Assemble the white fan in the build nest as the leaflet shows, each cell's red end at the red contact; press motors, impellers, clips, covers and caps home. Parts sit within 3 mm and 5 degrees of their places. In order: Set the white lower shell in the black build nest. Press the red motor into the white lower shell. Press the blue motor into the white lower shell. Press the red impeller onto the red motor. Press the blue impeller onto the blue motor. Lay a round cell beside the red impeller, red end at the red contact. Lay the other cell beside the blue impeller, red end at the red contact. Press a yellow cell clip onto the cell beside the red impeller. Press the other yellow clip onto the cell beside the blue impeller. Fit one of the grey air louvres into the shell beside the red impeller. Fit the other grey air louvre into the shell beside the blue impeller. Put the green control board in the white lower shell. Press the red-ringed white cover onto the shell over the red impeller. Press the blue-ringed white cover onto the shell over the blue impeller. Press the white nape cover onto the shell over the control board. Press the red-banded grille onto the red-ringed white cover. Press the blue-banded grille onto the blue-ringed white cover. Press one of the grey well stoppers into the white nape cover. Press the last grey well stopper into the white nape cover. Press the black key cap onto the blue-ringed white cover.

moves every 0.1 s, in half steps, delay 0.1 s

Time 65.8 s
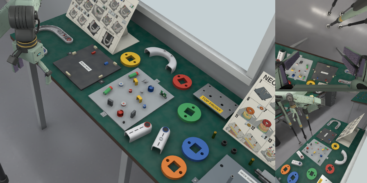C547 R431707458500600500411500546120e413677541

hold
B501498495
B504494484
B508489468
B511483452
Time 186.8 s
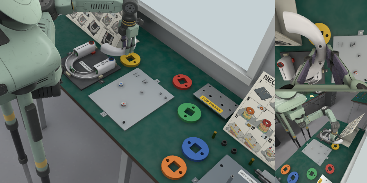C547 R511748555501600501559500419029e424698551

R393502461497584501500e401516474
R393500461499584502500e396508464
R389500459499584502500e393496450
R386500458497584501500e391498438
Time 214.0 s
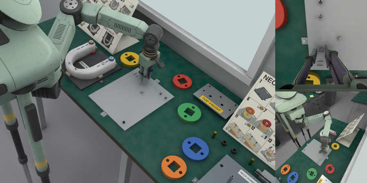C547 R539764526500600500427500431025e452699551

R500500500
R500496500
R498478506
R494460517
R484460549
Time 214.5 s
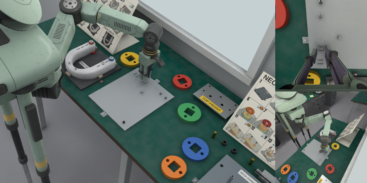C547 R539761527500600500427500431025e452698551

R475476580
R474494582
R480508565
R489512534
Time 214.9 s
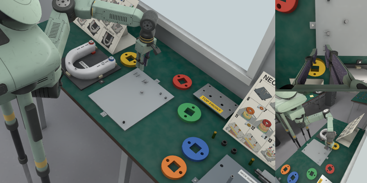C547 R534756541500600500427500431025e445697552

R495510513
hold
hold
hold
hold
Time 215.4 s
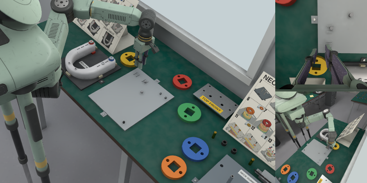C547 R533758544500600500427500431025e443699552

hold
hold
R501500498
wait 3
R506490485
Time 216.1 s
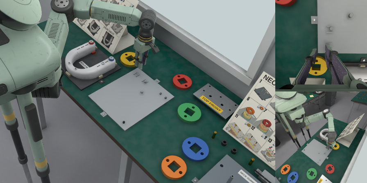C547 R533758544500600500427500431025e443699552

R512484466
R522490434
R527506414
R523528427
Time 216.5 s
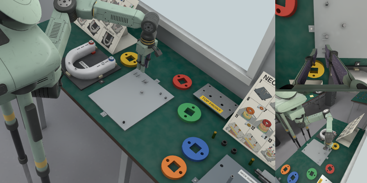C547 R536756536500600500427500431025e446697551

R514544456
R506536483
R502518494
hold
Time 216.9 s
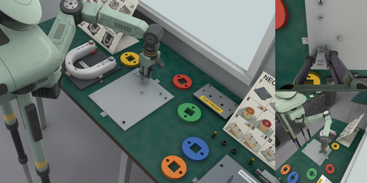C547 R539763526500600500427500431025e452699551

hold
hold
hold
R498478506
R494458517
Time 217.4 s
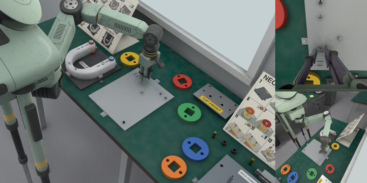C547 R539763525500600500427500431025e452699551

R483458551
R475474580
R473494584
R480508565
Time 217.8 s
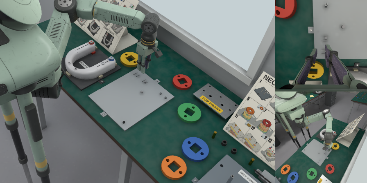C547 R535756537500600500427500431025e447697551

R489512534
R496508511
R500504500
hold
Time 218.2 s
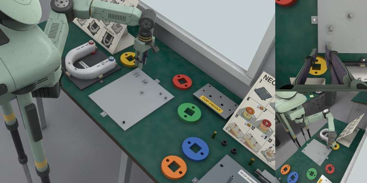C547 R533758544500600500427500431025e443698552

hold
R500500500
R501498498
R506492485
R511486466
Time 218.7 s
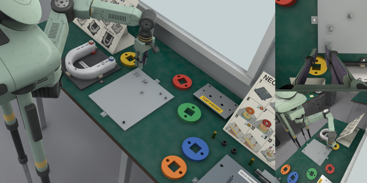C547 R533758543500600500427500431025e443698552

R520490433
R527504414
R525528426500502500500
R514546456
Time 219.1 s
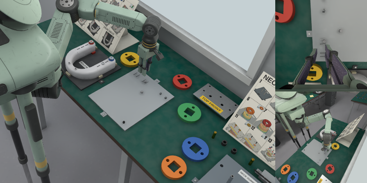C547 R538757529500600500427500431025e449696551

R504538482
R502518494
hold
hold
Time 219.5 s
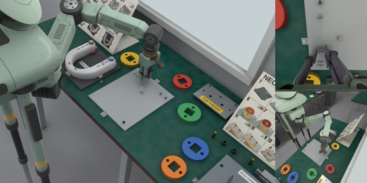C547 R539763525500600500427500432025e452699551

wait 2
R498480506
R494460517
R484458549
R474472582
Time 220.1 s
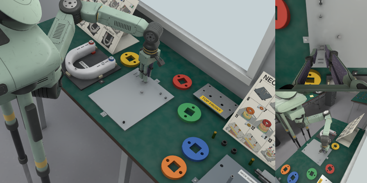C547 R539759527500600500427500432025e451697551

R473494584
R479508563
R489512534
R496510511
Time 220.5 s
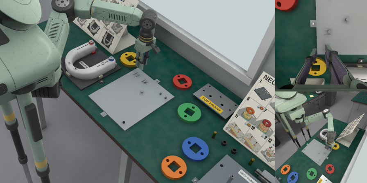C547 R534757542500600500427500432025e443698552

hold
hold
R500500500
hold
R501498498
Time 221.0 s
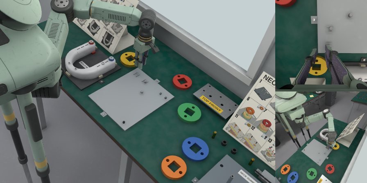C547 R533758544500600500427500432025e443698552

R506490485
R511484464
R522492434
R527506414
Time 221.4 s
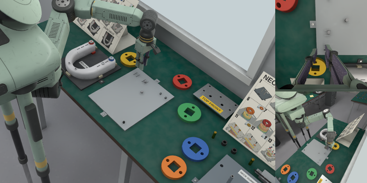C547 R534756540500600500427500432025e444697552

R525530426
R515544454
R504536482
R502518494
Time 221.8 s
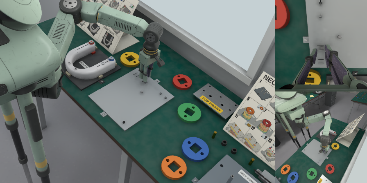C547 R539761526500600501427500432025e452698551

hold
hold
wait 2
R498478506
R494460517
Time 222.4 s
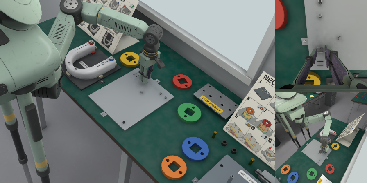C547 R539763526500600500427500432025e452699551

R484458549
R475474580
R474494582
R478508564
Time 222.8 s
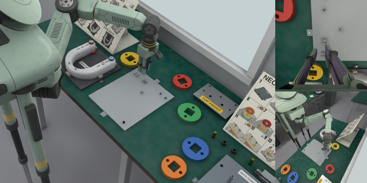C547 R537757533500600500427500432025e447697551

R489512534
R497510514
hold
hold
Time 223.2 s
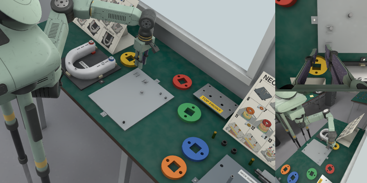C547 R533758544500600500427500432025e443698552

hold
R504492484500500500497
R511484464500500500495
R523488432
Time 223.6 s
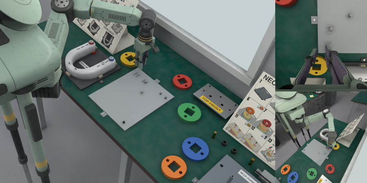C547 R533757543500600500427500432024e443698552

R528504412
R523528425
R515544454
R508536479
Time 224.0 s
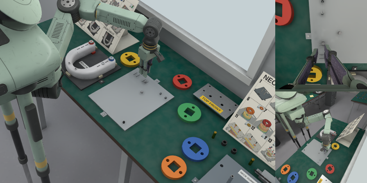C547 R538757529500600501427500432020e451697551

R502516494
R500504500
hold
hold
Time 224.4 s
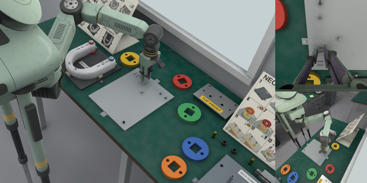C547 R539763525500600500427500432020e453699551

hold
R497508501
R497518501500502500500
R500520500
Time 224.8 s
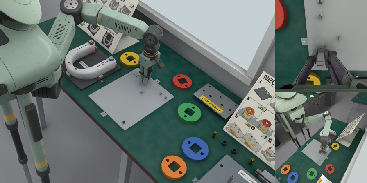C547 R539764525500600500427500432020e452699551

R500516500500500500481
R500508500
R500502500500498500500
R500500500
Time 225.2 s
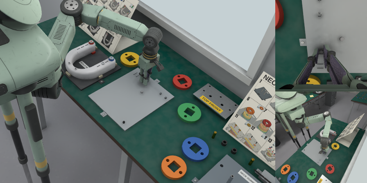C547 R539767525500600500426500432015e452701552

hold
hold
hold
hold
